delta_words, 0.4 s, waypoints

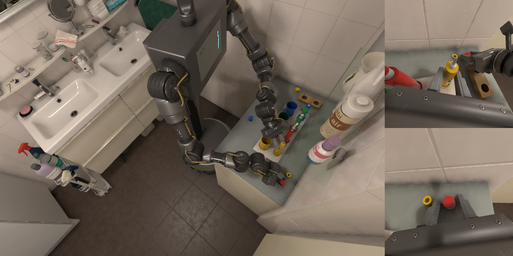R 298 1073 212, 63 71 -32, -46 1 -89, 46. L 304 982 379, 37 64 -67, -88 1 -47, 27. Base. Camera 1093, -14 88 46, 99 16 0

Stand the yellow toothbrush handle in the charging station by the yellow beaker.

R right 0 close 31 L left 1 down 1 tipaway 0 open 17 B500500500
